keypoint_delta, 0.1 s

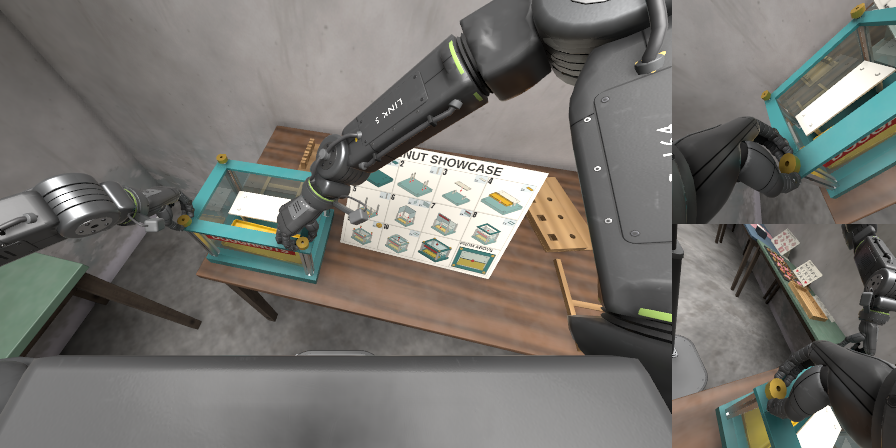R -71 457 238, 0 100 0, -92 0 -38, 22, tips 12 20 105, 20 54 105, 5 55 105, -8 34 55, -18 33 50. L -330 459 292, -1 100 -2, -11 -2 -99, 21, tips 13 -22 104, 20 -56 105, 5 -55 105, -8 -34 55, -18 -33 50. Base. Head 0 58. Camera 667, 0 85 52, 100 0 0

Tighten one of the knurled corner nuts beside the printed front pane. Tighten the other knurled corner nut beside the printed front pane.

R501499501483501478516501521t502518495i500497499m500493498r500500498l501500498 L498499500492500526511499481t501485496i499509498m500504498r500500497l500500499 B500500500
